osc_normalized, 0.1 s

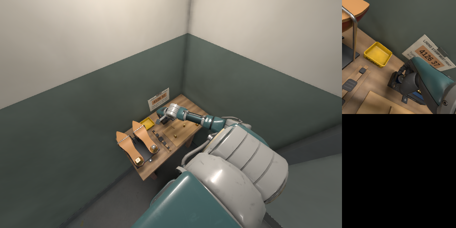R 486 -304 861, 0 0 -100, 100 0 0, 13, tips 19 28 124, 15 69 125, 6 44 74, -10 41 66, -21 39 59. Base. Head -42 55. Camera 107 -52 1581, 42 -38 -82, -67 -74 0

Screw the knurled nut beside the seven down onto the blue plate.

[0.005, -0.030, -0.002, 0.000, 0.000, 0.000, 0.67, -0.004, -0.006, -0.002, 0.000, 0.000, 0.000, 0.000, 0.000, 0.000, 0.000, 0.000, 0.000, 0.000, 0.000, 0.000, 0.000, 0.000, 0.000, 0.000, 0.000]
